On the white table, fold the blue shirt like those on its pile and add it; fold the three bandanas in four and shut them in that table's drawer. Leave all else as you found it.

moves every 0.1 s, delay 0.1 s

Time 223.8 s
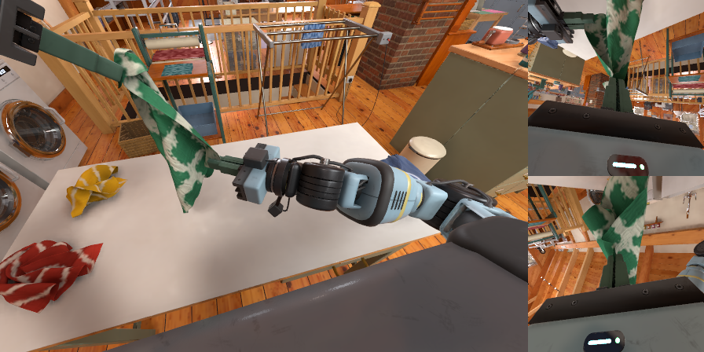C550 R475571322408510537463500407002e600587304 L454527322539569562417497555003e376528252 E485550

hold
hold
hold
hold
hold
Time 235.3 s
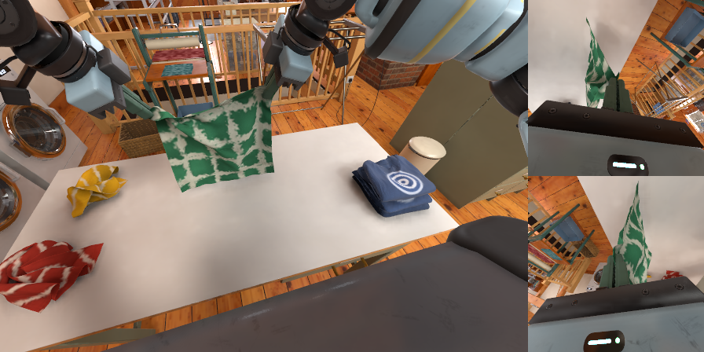C550 R504555359461586534511540409002e596526316 L443555342516586548464460584002e384534263 E485550

hold
hold
hold
hold
hold
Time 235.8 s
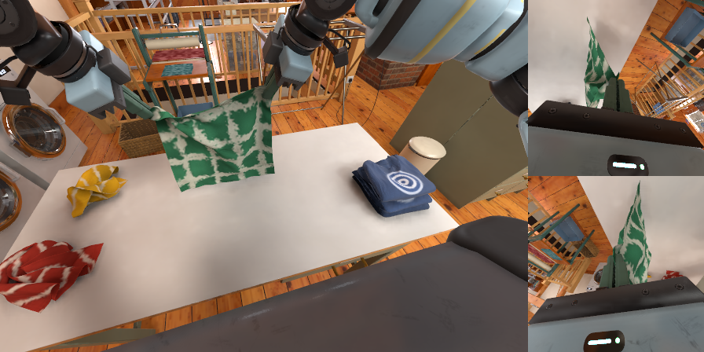C550 R504555359461586533511540409002e596526316 L443555342516586548464460584002e384534263 E485550

hold
hold
hold
hold
hold
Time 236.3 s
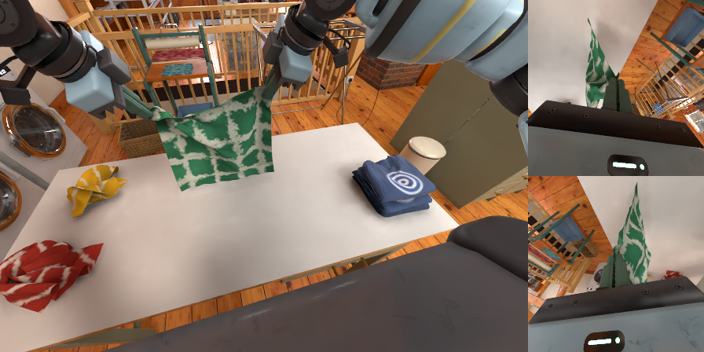C550 R504555359461586533511540409002e596526316 L443555342516586548464460584002e384534263 E485550

hold
R500501508501501499500 L495501507500500502500
R500504515503501497500 L491504513501500503500
R500509518504501496500 L490508515502499505500
R500513516505501496500 L491513513503499506500
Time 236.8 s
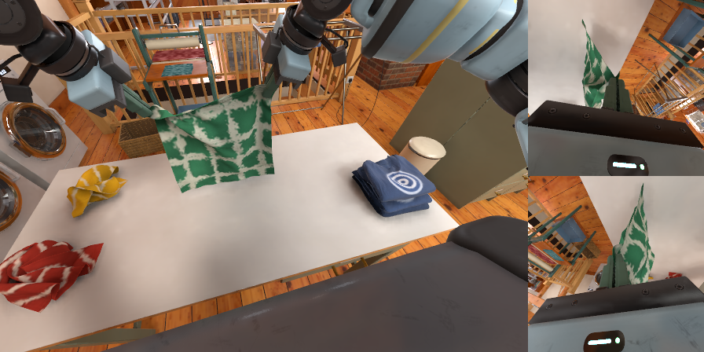C550 R504556363464586536511542410002e593526317 L440556346513586549465458584002e385534265 E485550

R501519507505501498500 L495519506503499504500
R502525497504501500500e508508499 L500525497503499502500
R503525491503501500500e510507498 L502525491e492510493
R504522488 L503523487502500500500
R504519483 L505518483
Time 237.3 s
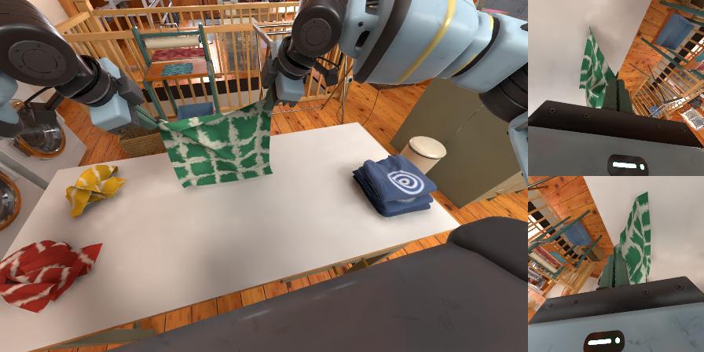C550 R505567363467584543511548413002e596529316 L439567346507584553466452581002e382539262 E485550

R505519480 L505519479
R506516478 L506517478
R507517477 L506516477
R506518477 L506516478
R506518479 L505517479
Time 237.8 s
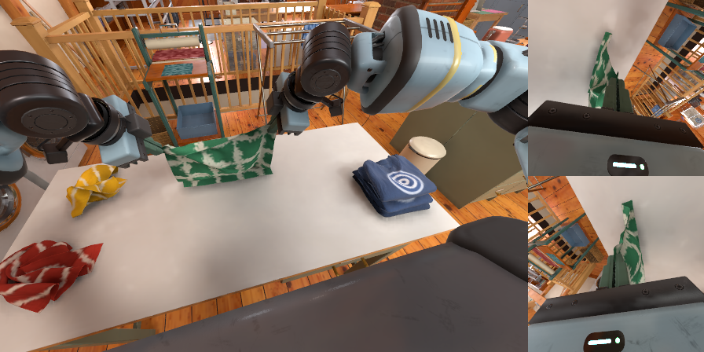C550 R508577351467584543511548413002e602534314 L442577334508584554466451580002e378544257 E485550

R506517480e507505497 L505518479
R506517480e507504497 L506518479e495505493
R505517479e508505497 L506517479
R505518479 L505516480
R506519480 L505519480499500500500
